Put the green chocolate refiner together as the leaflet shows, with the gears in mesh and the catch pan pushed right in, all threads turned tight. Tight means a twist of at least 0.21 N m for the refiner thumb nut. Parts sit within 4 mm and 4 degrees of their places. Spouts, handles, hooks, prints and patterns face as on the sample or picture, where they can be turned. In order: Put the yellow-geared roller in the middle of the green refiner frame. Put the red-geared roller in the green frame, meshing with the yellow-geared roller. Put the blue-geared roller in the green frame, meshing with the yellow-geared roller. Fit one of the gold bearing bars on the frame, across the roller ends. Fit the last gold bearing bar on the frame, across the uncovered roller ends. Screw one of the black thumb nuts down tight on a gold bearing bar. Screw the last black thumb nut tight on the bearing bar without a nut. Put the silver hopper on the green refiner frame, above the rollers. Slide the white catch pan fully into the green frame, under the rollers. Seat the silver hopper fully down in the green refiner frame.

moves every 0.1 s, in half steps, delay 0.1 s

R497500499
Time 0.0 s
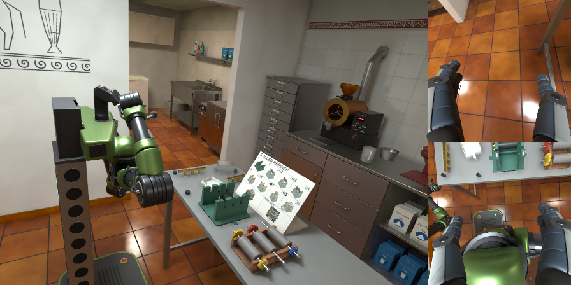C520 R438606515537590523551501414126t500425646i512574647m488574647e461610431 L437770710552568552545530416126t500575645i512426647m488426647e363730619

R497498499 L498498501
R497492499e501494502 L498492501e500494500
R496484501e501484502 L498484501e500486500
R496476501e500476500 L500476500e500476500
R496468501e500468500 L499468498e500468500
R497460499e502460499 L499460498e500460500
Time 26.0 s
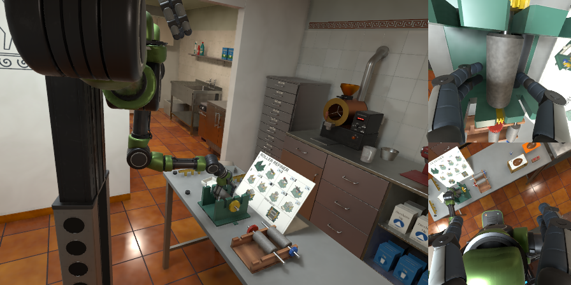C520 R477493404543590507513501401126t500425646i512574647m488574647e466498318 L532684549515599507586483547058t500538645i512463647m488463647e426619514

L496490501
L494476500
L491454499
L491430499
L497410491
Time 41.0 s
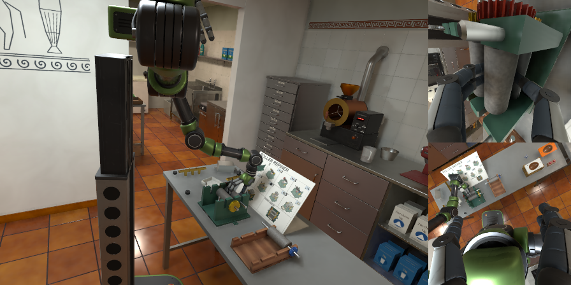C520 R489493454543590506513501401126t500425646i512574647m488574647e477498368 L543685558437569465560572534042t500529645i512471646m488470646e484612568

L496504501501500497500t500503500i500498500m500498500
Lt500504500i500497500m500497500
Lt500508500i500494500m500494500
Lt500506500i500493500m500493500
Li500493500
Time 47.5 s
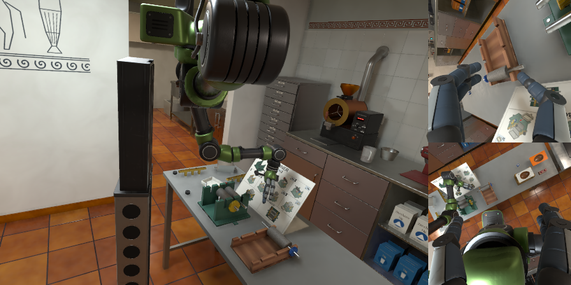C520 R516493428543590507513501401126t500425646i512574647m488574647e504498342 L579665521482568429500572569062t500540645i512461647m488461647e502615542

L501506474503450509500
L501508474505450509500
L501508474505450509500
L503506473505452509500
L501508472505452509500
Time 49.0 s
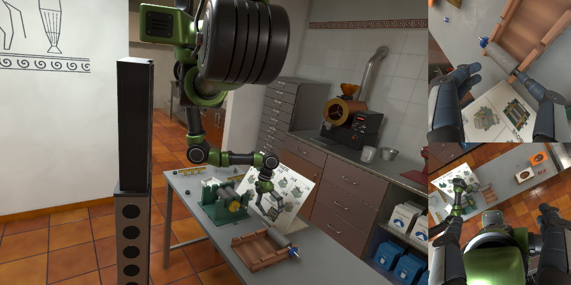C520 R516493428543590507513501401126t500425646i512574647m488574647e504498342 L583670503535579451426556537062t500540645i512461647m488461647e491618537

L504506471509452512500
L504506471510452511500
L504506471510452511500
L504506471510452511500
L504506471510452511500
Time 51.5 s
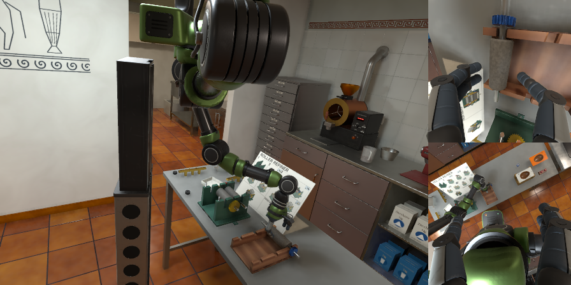C520 R516493428543590507513501401126t500425646i512574647m488574647e504497342 L590684486530594517418534454062t500540645i512461647m488461647e510610522

L517560513
L512546510
L506528506
L502516506t500496500i500504500m500504500
Lt500495500i500505500m500505500
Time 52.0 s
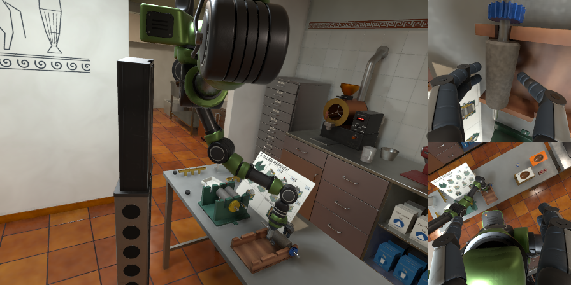C520 R516493428543590507513501401126t500425646i512574647m488574647e504497342 L593695488530594517418534454062t500540645i512461647m488461647e516607521

L499502503t500495500i500505500m500505500
Lt500495500i500505500m500505500
Lt500495500i500505500m500505500
Lt500495500i500505500m500505500
Lt500495500i500505500m500505500
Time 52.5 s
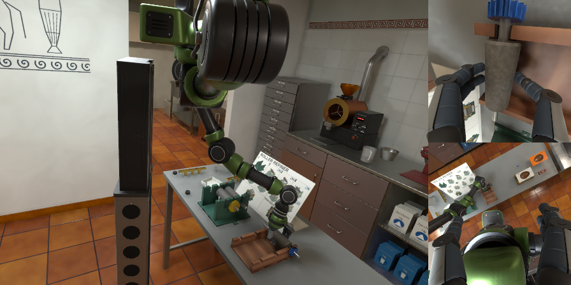C520 R516493428543590507513501401126t500425646i512574647m488574647e504497342 L593695488530594517418534454047t500532645i512468647m488468647e517607520

Lt500499500i500501500m500501500
Lt500487497i500510498m500510498
L498496501t500474490i500520494m500520494
L499492503t500465484i500528490m500528490
L499482503t500467485
L499470503t500467486i500529490m500529490
L498458501
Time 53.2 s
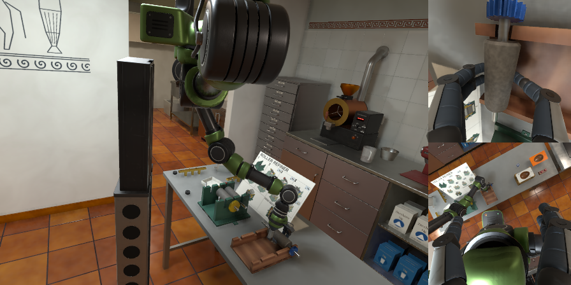C520 R516493428543590507513501401126t500425646i512574647m488574647e504497342 L593694488530594517418534454042t500529644i512470647m488470646e517607521

L498452501
L496452501
L496460501
L496472501
hold
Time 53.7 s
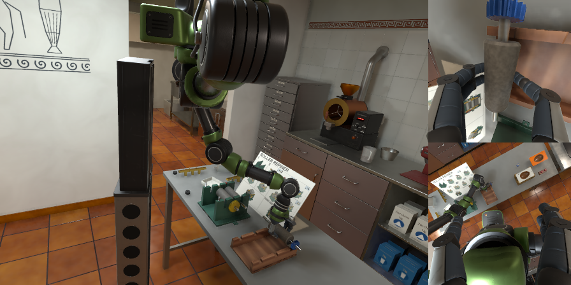C520 R516493428543590507513501401126t500425646i512574647m488574647e504497342 L593686488530594517418534454042t500529644i512470647m488470646e514609522

hold
hold
hold
L487488492
L472480482
L448470468
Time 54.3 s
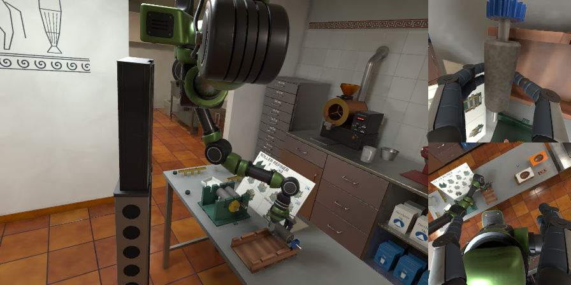C520 R516493428543590507513501401126t500425646i512574647m488574647e504497342 L593685488530594517418534454042t500529644i512470647m488470646e513609522

L428464454
L409460442
L396462431
L386468426
L383474423
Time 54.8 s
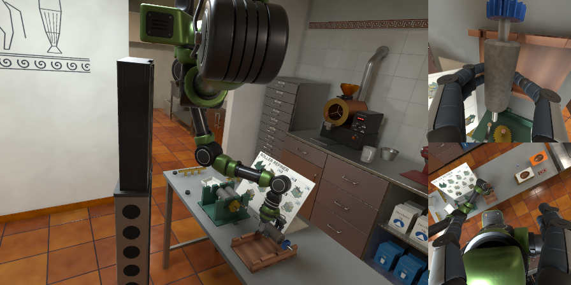C520 R516493428543590507513501401126t500425646i512574647m488574647e504497342 L577678477530594517418535454042t500529644i512470647m488470646e503613522

L380482422
L383488423
L391498429
L404504439
L425508453
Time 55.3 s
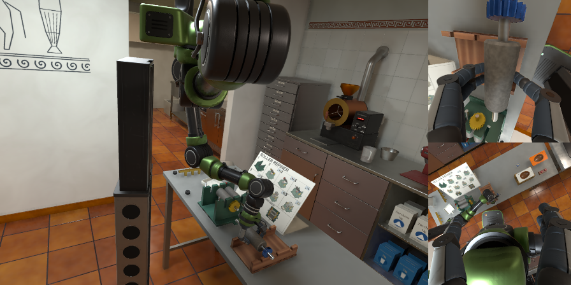C520 R516493428543590507513501401126t500425646i512574647m488574647e505497342 L554676461530594517418535454042t500529644i512470647m488470646e492616522

L445508467
L468504482
hold
L493498498
hold
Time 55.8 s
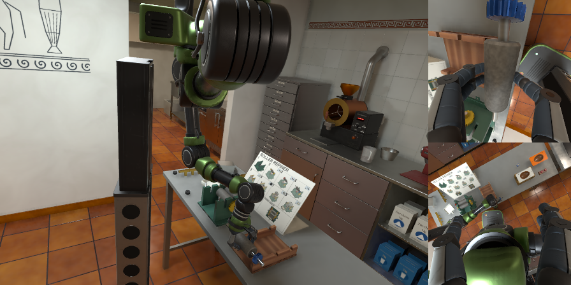C520 R516493428543590507513501401126t500425646i512574647m488574647e505497342 L545678455530594517418535454042t500529644i512470647m488470646e488617521

hold
hold
B498502500
B492509500
B484519500
B476528500
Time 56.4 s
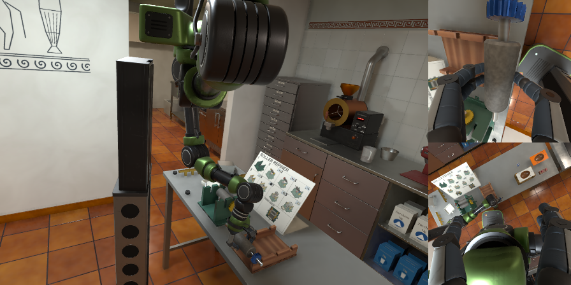C520 R515494429542590507513501401126t500425646i512574647m488574647e503497344 L544678457530594517418534454042t500529644i512470647m488470646e487617523

B469536499
B464542499
B461546500
B460548500
B460547499
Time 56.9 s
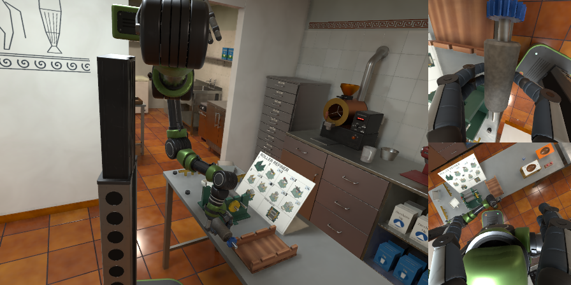C520 R491493450543590506513501401126t500425646i512574647m488574647e481496361 L520677477530594516418535454042t500529644i512470647m488470646e466617540

B462544499
B466540500
B471534500
B477527500
B485518500
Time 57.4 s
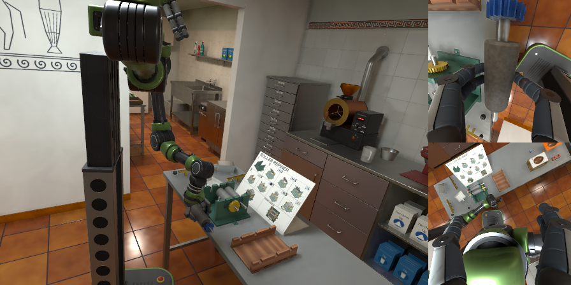C520 R469493468543590506513501401126t500425646i512574647m488574647e460498380 L499677495530594516418535455042t500529644i512470647m488470646e444617559

B493508500
hold
hold
hold
hold
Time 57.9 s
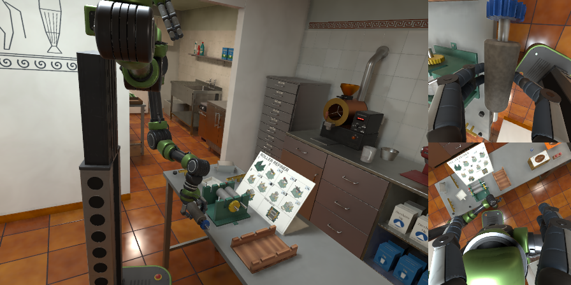C520 R467493470543590507513501401126t500425646i512574647m488574647e455498384 L496678497530594517418534455042t500529644i512470647m488470646e439617564

hold
hold
hold
hold
hold
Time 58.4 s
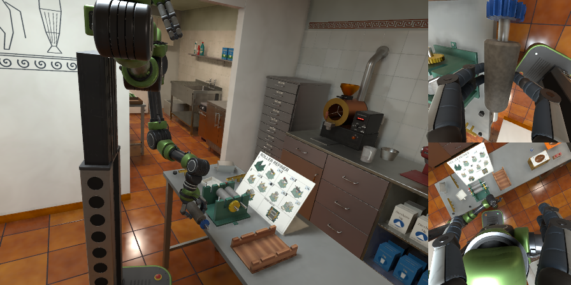C520 R466493471543590506513501401126t500425646i512574647m488574647e454497385 L495678498530594516418534454042t500529644i512470647m488470646e439617564

hold
hold
hold
hold
L482488504501500497500
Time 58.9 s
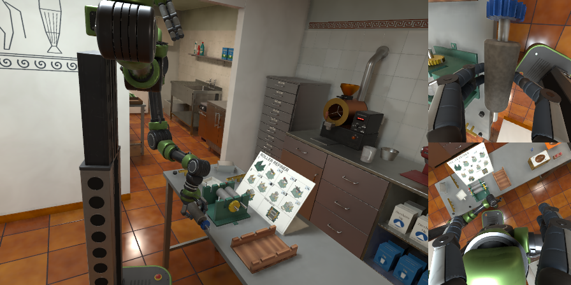C520 R467493470543590507513501401126t500425646i512574647m488574647e455497385 L496678497530594517418534455042t500529644i512470647m488470646e439617564

L471478502502500495500
L453462506505500490500
L449446517508500487500
L469434543508500482500
L501428568510500481500
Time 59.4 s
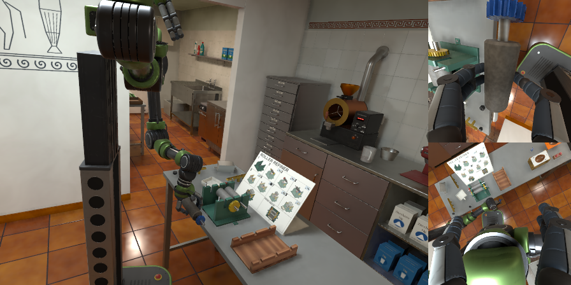C520 R467493471543590507513501401126t500425646i512574647m488574647e455498385 L489672499535592519420540456042t500529644i512470647m488470646e435618566

L536434587510500481500
L560442595510500481500
L575454601510498481500
L581462600511498483500
L583470600511498483500
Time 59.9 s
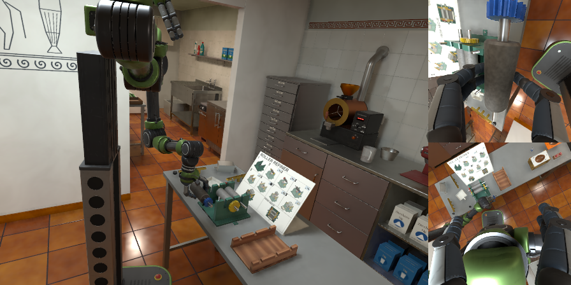C520 R466493471543590507513501401126t500425646i512574647m488574647e455497385 L499660517547585525426553459042t500529644i512470647m488470646e431619574

L583478600511500483500
L582490602512500481500t500468487i500529489
L577502600511500479500
L560526583513500476500
L541546562511500479500
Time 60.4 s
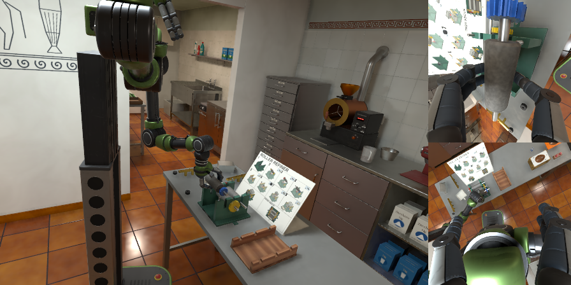C520 R467493471543590507513501401126t500425646i512574647m488574647e455498385 L516658537556576531433565463042t500529644i512470646m488470646e430620578

L522552537509500484500
L509544518
L502528506
L498514501
hold
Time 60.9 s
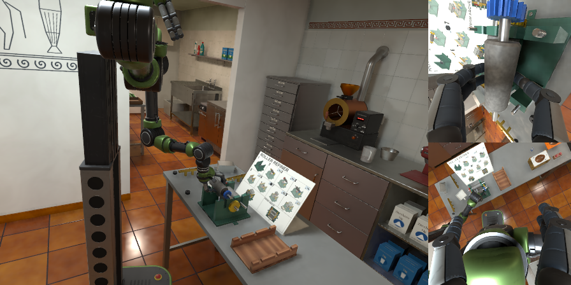C520 R467493471543590507513501401126t500425646i512574647m488574647e455498384 L521666543563570535439572466042t500529644i512470646m488470646e427620580

hold
hold
hold
L498510501
L499522498502498499500
L499536498
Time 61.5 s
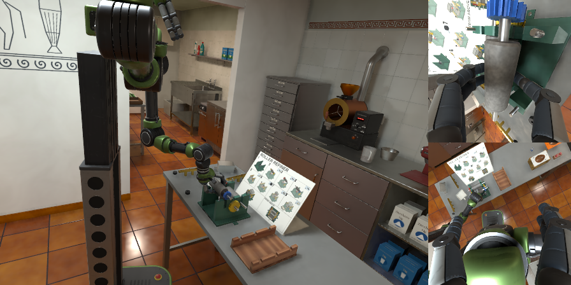C520 R466493471543590507513501401126t500425646i512574647m488574647e455498385 L521668543563570535439572466042t500529644i512470646m488470646e427620580

L498542501
L498546501
L496548501
L496548501
L496548501
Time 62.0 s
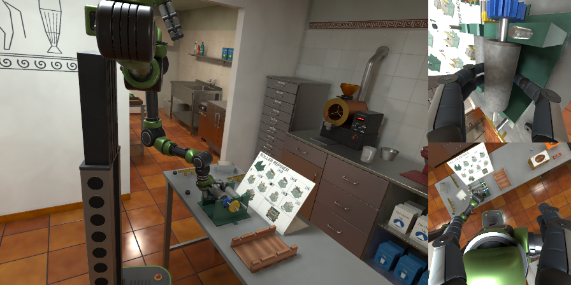C520 R467493471543590507513501401126t500425646i512574647m488574647e455498385 L521677543562569536440572466042t500529644i512470646m488470646e428620580

L496542501
L498536501
L498522501
hold
hold
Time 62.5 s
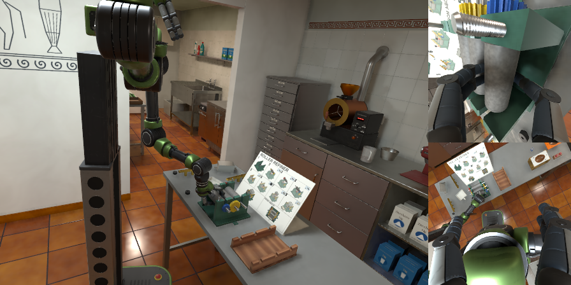C520 R466493471543590507513501401126t500425646i512574647m488574647e455498384 L521685542563569536440572466042t500529645i512471646m488471646e428620579

L497502503
hold
hold
L498498501500500500500
hold
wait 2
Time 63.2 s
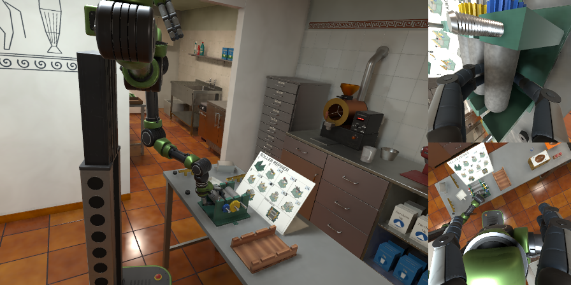C520 R466493471543590507513501401126t500425646i512574647m488574647e455498385 L521685542563569536440573467042t500529644i512471646m488470646e428620579

L499500503t500480494i500518495m500518495
Lt500496500i500503500m500503500
L499500503499500503500t500501500i500499500m500499500
L499502503t500502500i500498500m500498500
Lt500503499i500497500m500497500
Lt500506500i500494500m500494500
